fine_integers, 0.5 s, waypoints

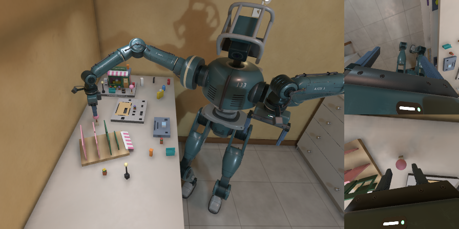R 382 -636 884, 0 1 -100, -69 -73 -1, 54. L 359 211 1110, 0 0 -100, 0 -100 0, 110. Base. Camera 1049 164 1624, -72 -34 -60, -48 87 7
38168,-63574,88379,-29121,11577,80,5381,35947,21115,111002,31414,19,19,11000,0,0,0

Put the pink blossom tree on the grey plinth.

38353,-63728,83731,-29071,11705,47,5382,35950,21116,110993,31414,20,13,11000,-17,1,-1
